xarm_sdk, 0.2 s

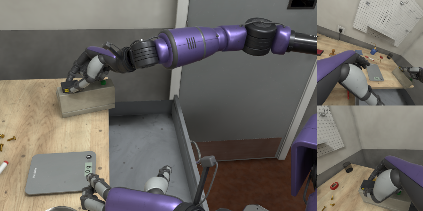R 1004 377 1046, 39 62 -68, 86 -50 4, 18, tips 27 54 216, 26 117 219, 12 79 109, -18 75 98, -39 73 89. L 502 608 1104, 62 -61 -49, -67 -74 7, 168, tips 26 19 216, 37 -182 218, 7 -183 219, -22 -184 213, -49 -181 180. Camera 117 1032 1817, 45 -63 -63, -79 -61 5
right.set_servo_cartesian([1003.7, 376.8, 1046.4, 176.6, -46.9, 62.4])
right.set_gripper_position(89)
right.move_thumb(27.3, 54.1, 216.3)
right.move_index(25.9, 116.6, 218.7)
right.move_middle(11.6, 79.1, 109.2)
right.move_ring(-17.5, 75.5, 98.0)
right.move_little(-38.6, 72.9, 89.0)
left.set_servo_cartesian([501.5, 608.0, 1104.0, 172.3, -60.3, -35.5])
left.set_gripper_position(850)
left.move_thumb(26.3, 18.5, 216.2)
left.move_index(36.8, -182.4, 218.3)
left.move_middle(7.0, -183.0, 219.2)
left.move_ring(-21.9, -184.0, 212.8)
left.move_little(-49.1, -180.8, 180.0)

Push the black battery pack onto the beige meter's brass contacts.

right.set_servo_cartesian([1002.3, 377.7, 1047.0, 177.1, -46.7, 62.2])
right.set_gripper_position(12)
right.move_thumb(31.7, 99.1, 199.2)
right.move_index(34.0, 70.4, 200.9)
right.move_ring(-18.2, 75.5, 98.1)
right.move_little(-37.7, 72.5, 89.4)
left.set_servo_cartesian([501.5, 608.2, 1103.1, 172.2, -60.3, -35.4])
